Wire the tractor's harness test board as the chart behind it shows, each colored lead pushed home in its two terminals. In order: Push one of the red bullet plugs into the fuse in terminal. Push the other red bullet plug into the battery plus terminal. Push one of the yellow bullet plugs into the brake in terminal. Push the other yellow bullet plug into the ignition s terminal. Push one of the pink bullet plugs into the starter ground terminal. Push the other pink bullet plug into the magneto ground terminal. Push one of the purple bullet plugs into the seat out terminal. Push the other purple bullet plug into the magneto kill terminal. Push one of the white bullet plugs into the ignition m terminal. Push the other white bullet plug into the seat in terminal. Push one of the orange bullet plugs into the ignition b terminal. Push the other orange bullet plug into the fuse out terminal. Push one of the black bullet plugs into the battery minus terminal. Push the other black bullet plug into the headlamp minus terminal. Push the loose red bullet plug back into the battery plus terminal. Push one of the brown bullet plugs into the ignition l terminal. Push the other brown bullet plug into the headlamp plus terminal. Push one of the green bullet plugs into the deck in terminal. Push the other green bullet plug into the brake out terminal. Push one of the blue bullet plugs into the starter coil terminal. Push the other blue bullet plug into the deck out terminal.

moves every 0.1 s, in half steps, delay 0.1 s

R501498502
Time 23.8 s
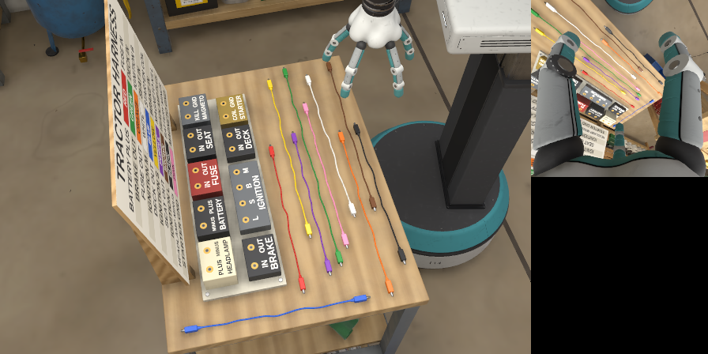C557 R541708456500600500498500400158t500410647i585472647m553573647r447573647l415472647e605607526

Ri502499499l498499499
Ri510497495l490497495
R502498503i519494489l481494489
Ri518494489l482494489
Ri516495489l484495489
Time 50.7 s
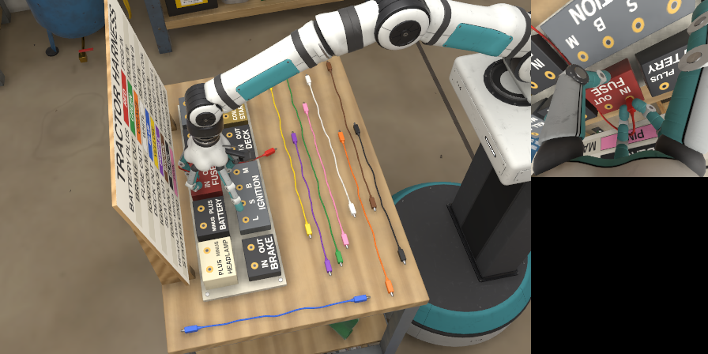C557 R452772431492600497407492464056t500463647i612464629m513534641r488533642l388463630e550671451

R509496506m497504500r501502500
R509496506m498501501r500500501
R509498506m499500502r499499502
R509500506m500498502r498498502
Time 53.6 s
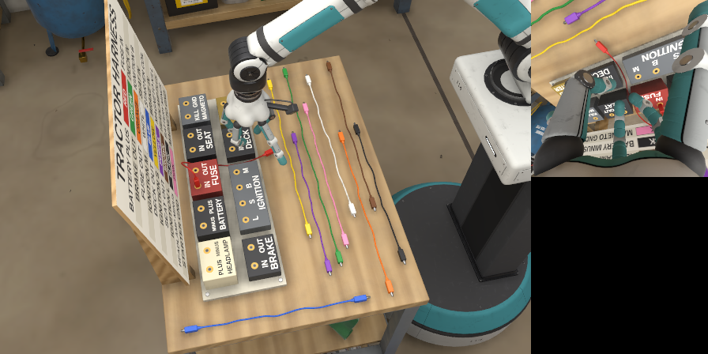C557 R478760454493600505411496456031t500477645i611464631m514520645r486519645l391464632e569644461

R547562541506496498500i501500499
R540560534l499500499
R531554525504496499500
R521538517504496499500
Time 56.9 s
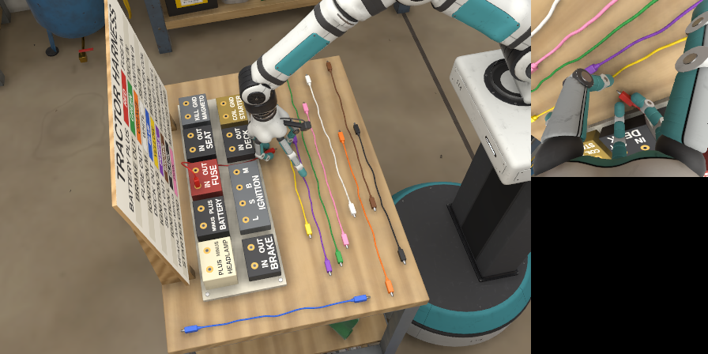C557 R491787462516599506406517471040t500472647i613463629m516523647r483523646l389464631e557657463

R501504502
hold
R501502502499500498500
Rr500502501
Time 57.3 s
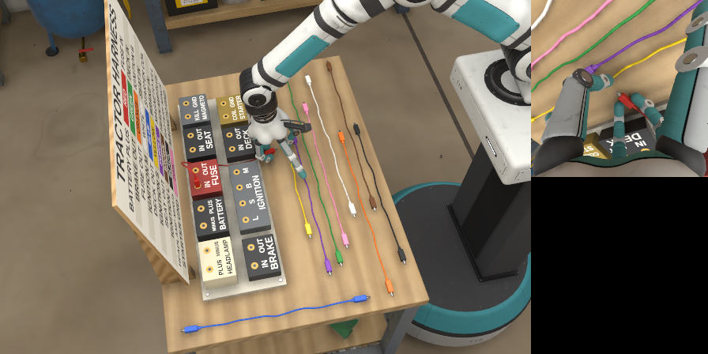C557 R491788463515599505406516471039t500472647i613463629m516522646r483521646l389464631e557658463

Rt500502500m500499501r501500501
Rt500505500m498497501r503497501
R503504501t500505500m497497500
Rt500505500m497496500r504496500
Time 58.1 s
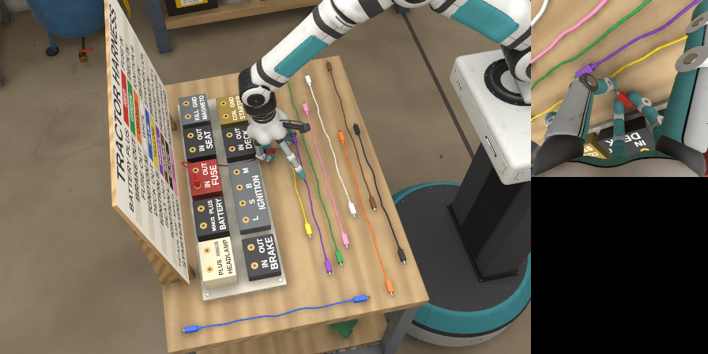C557 R491788462515599505406516471026t500480646i612463629m514517646r487516646l389464631e557658463

Rt500516491i494502505m490489493r510489492l506502505
Rt500516490i494502505m488487491r512487490l505502504
Rt500510493i494502505l504501503
Rt500507496i494502505l502501502
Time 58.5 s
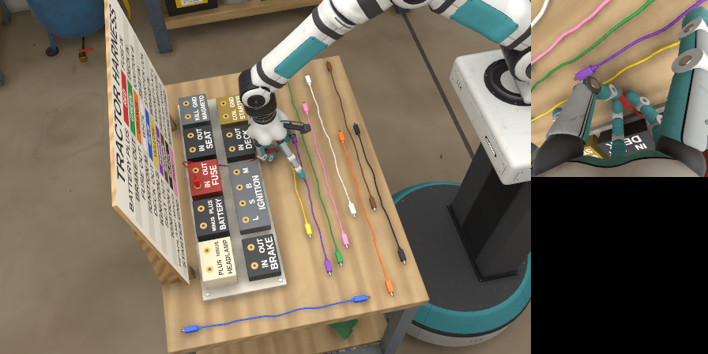C557 R491789462516599505406517471007t500495637i606466635m512509642r489508643l399467639e556658463

Rt500503499i494502505m491495495r510494494
Rt500502500m492497497r510496496
Rt500501500m492498497r509497496l501500500
Rt500499501m493499498r508498497l501500500
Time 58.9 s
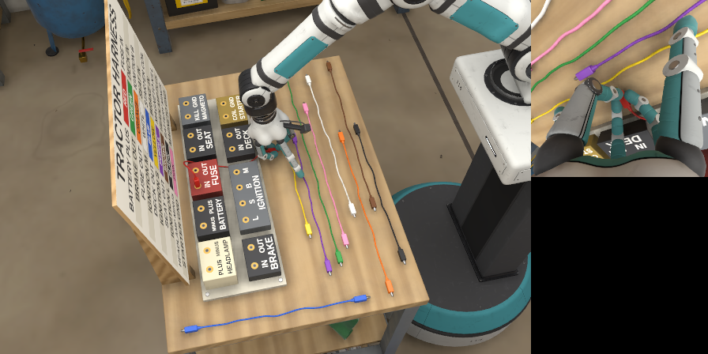C557 R491789462516599505406517471006t500495638i600467640m512509643r488508643l400468640e556658463

Rt500497502m494501499r507499498l502500501
Rt500495503m495503500r506501499l504501503
Rt500493504m496503500r504502499l505502503
Rt500492505m497504501r504503500l503501502
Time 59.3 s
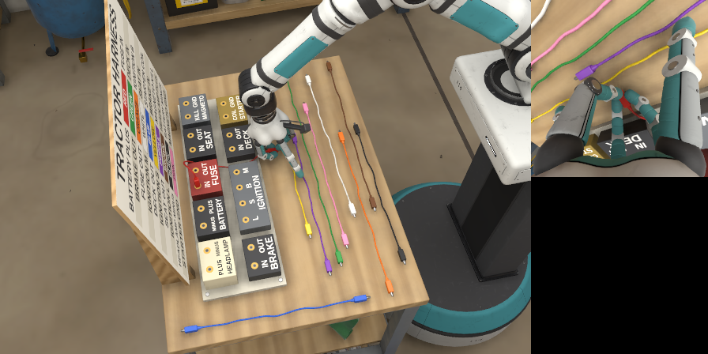C557 R491789462516599505406517471010t500492640i600468640m512510643r488509644l403468642e556658463

Rr503503500l499500499
Rt500499501m496501500r504500500l500500499
Rt500494504i513496489m499504503r500505503l482494486
Rt500494503m499505503r501506503
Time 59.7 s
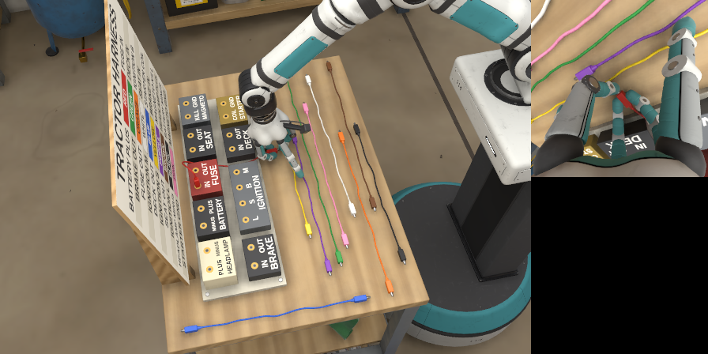C557 R491789462516599505406517471017t500484645i604466637m513512645r488512645l397466637e556658463

Rm498506503r501507503l486495489
Ri507498493m498506502r501507502l495498495
R501502502t500501500i504498496m497504501r501505501
R501502502t500503499i503499497m496501500r503500500l499500500
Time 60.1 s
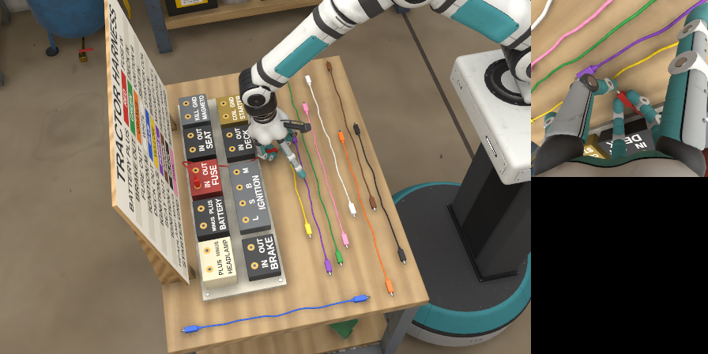C557 R491788463516599505406517471021t500481646i609465632m513513646r488514646l388463630e557658463

R501500502t500508496i501500499m494497497r505496497l504502503
R501492502t500512494i498501502m491493495r508492495l506502505
R503482501t500510494i495502504m491493494r509492494l508503507
R503472501t500506497i494502505r508494495l505502504
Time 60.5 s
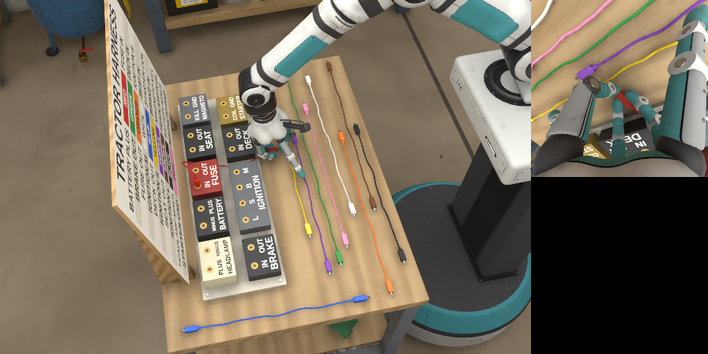C557 R491787462516599505406517471011t500491642i607465635m512509645r488510645l396466637e557657463

R504468502t500490505i505498496m499505502r501505502l495498496
R501468502t500488507m499506503l492497494
R501470502t500487507i508497493m499507503r502506503
R501476502t500497502i504499496m497505501r503504501l496499497
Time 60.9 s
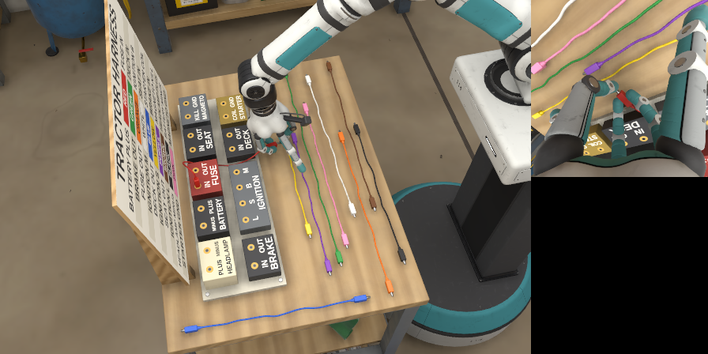C557 R491780462516599505406517471023t500480648i610464632m513514647r487515647l392465634e560654464

R501482502t500502499i503499497m496504500r504502500l496499497
R501490502m495502500l496499496
R501494502m495501499r504499499
Rm495500499l496499496
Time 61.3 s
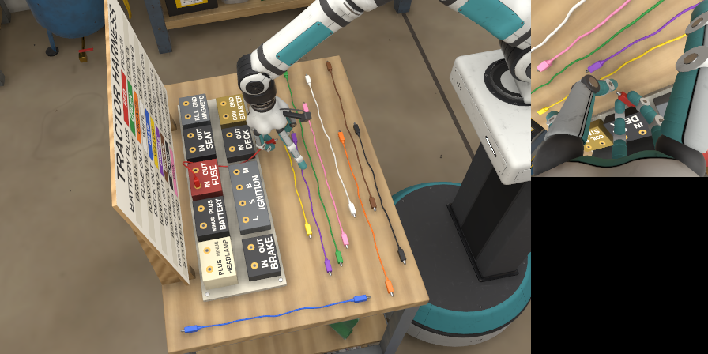C557 R491778463516599505406517471024t500482647i612464630m512517648r488518648l391464632e561652464

Rm495499498r505497498l498499498
Rm494499498r505497497
Rm494498498r505496497l497499497
R503496501500498500500r506496497
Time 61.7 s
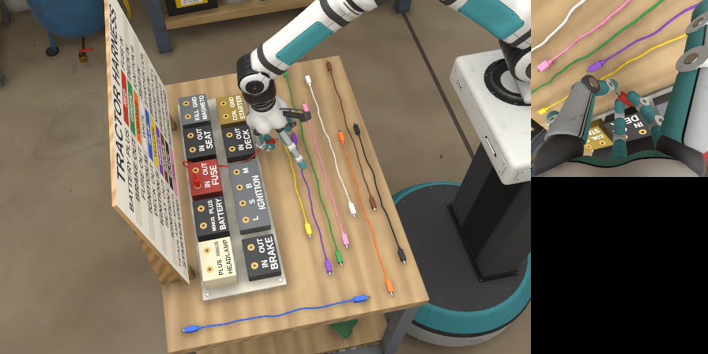C557 R491778463516599505406517471023t500482647i612464630m512516648r488517648l390464632e561652464

R503486505504494495500m494498498r506496497
R507472510508488487500m493498498r507496497l496499496
R510470515513484484500
R513478520515482483500m493498497r507497496
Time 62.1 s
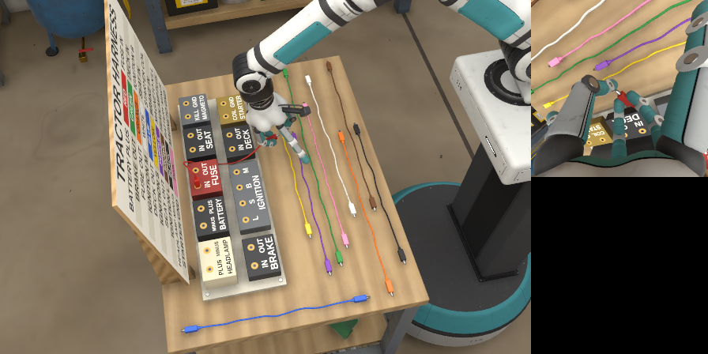C557 R492773465523597512410526464021t500482647i612463630m512515648r488514647l390464632e561653463

R513496523513482484500r507497497
R512512521515484483500r508498497l497499497
R509524513516484484500m492498497
R507534507516482484500l496499496
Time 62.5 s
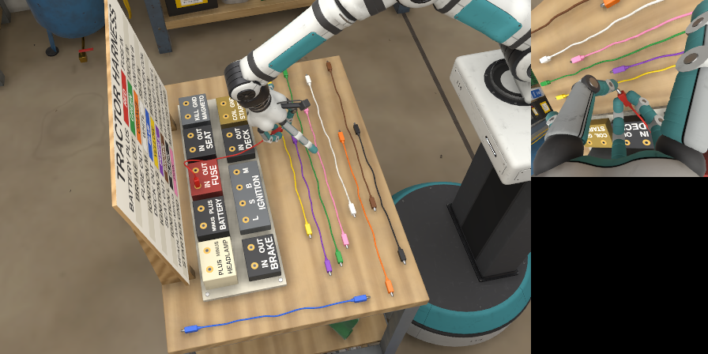C557 R495776469533590528421543456020t500482647i612463630m512515647r488513646l389464631e557658460

R505536504516482484500r508500498
R503536501517484486500m492497496l497499497
R503530501515488490500m491497496r509501498
R503524501512490492500
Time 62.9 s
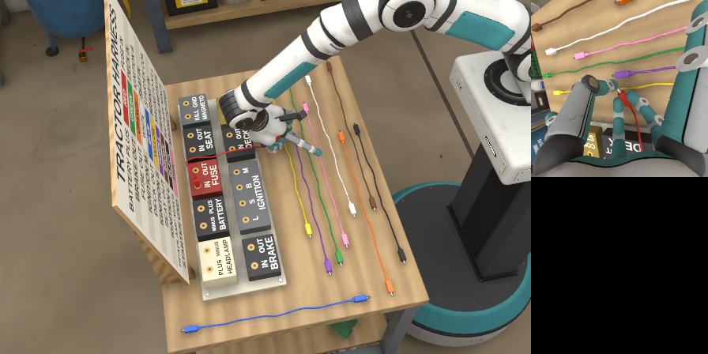C557 R495783469538583541430555454020t500482647i612463630m512515647r488513646l389464631e551668456

R501512502m491497496
R503504501
Rr510501498
Rm490497496r510502498
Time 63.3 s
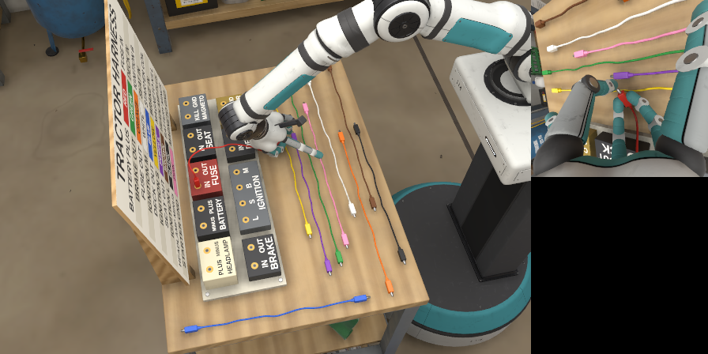C557 R496785469538581544432557454020t500482647i612463630m512515647r488513647l389464631e550670455

Rm490496496
Rr511502497
Rt500499500m490497496r510503497
Rt500496500m492500496r508506497
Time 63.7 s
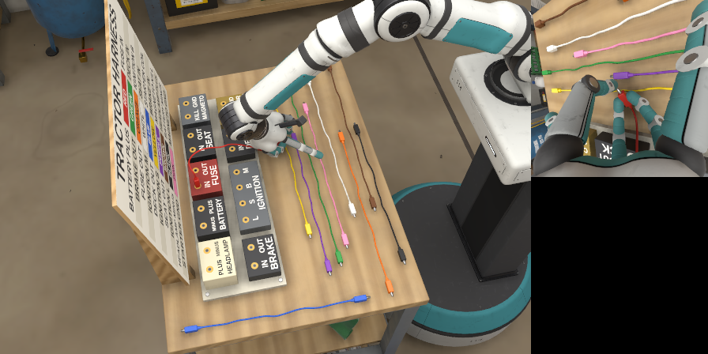C557 R495785469538581544432557453021t500482647i612463630m512515647r489514647l389464631e550670455

Rt500492500m495504496r505510498
Rt500490500m498508496r502514498
Rt500489500m501510496r499516498
Rt500489500m504512497r496516498
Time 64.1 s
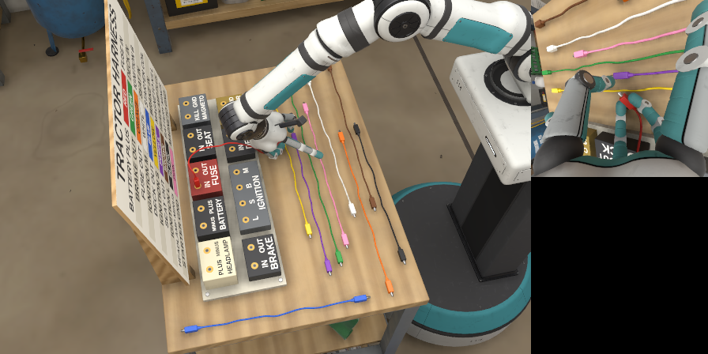C557 R496785469538581544432557454042t500470647i612463630m513524644r488527645l389464631e550670455

Rt500490500m506513499r495515498
Rm507512500r492513500
Rm506504503r490512501
Rm503500503r489511502
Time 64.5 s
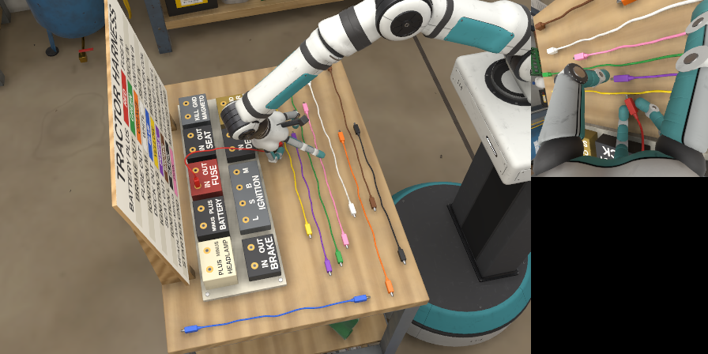C557 R497785470538581544432557454058t500462647i612463630m518533643r486532643l388464630e551669455

Rm503499504r489510502
R491498501m505500504r489511502
Rm506500504r490512502
Rm507501503r490511502
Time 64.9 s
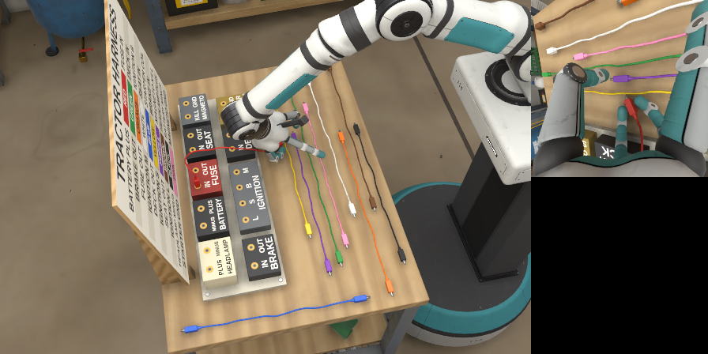C557 R497785470538581544433557453057t500462647i612463630m519529646r483533645l388464630e551670455

Rm507503503r490511502
Rm507504502r489510501
Rm506505502r489509501
Rm506506502r489508501
Rm506507502r489507501
R488496501r488507501
R487490499m506508502r488506501
